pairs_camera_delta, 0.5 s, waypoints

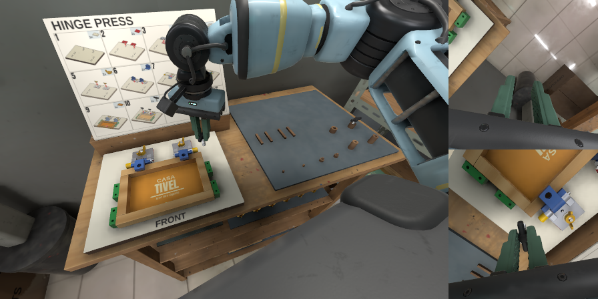R -57 -39 436, 0 67 74, -96 -20 19, 12. L -397 95 155, 0 67 74, -63 57 -52, 25. Base. Head -26 48. Camera 423, 0 -67 -74

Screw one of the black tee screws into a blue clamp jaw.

R: position x=-116 y=+27 z=-24 rotation rx=-0.2 ry=-9.7 rz=-10.4 grip=-12 | L: position x=+0 y=+0 z=+0 rotation rx=+0.0 ry=+0.0 rz=+0.0 | base forward=+0 left=+0 turn_left=+0.0 | head pan=+0.1 tilt=+0.0
